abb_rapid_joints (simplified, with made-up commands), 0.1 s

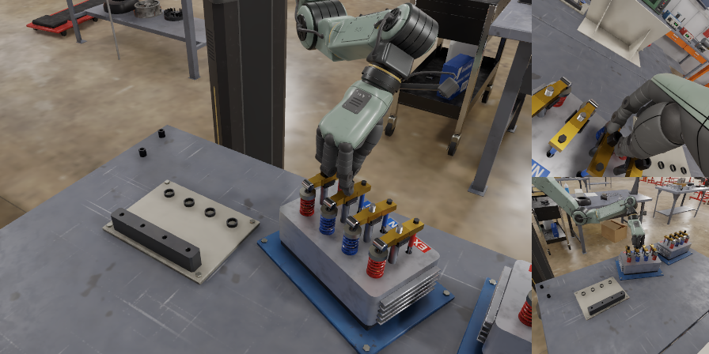R joints 11 37 76 -36 -96 60, 713 -247 199, 1 -3 -100, 16 -99 4, 0, tips 8 46 149, 32 67 150, 9 54 84, -13 51 74. Torso joints 758. Base. Camera 1205 -687 703, -69 39 -61, 50 87 -1
MoveAbsJ [11.5,37.4,76.0,-36.3,-96.0,59.6], v10, fine, tool0;
g_MoveTo 0.0;
Set_thumb [8.0,46.2,149.4];
Set_index [32.2,66.5,149.8];
Set_middle [8.5,54.0,84.0];
Set_ring [-13.5,50.9,73.8];
Set_torso [757.9];
Set_base [0.0,0.0,0.0];

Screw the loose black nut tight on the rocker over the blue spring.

Set_thumb [17.0,50.2,148.4];
Set_index [28.6,61.2,147.6];
Set_middle [8.5,54.0,83.3];
Set_ring [-13.5,50.9,73.1];
